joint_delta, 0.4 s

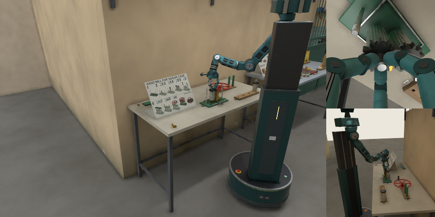R joints -80 27 79 32 -94 113, 117 461 158, 10 -5 -99, 88 -46 11, 9, tips 0 -12 151, 12 7 152, -12 7 152. Torso joints 813. Base. Camera -1749 505 797, 89 19 -41, 19 -98 -3

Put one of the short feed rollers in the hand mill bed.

R500495481499521487511t500521486i467484474m533484474 B500500500
